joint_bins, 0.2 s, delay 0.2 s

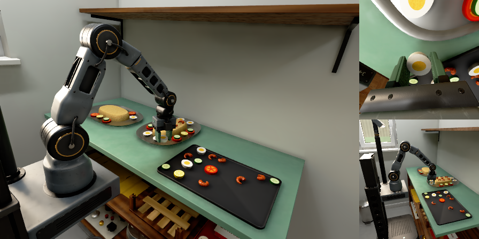R joints 12 18 117 0 45 104, 446 -83 70, -1 0 -100, 90 -43 -1, 42. Torso joints 471. Base. Camera -196 -584 495, 78 51 -38, 57 -82 8

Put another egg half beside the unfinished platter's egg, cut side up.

102 134 119 128 131 140 111 128 128 128 128
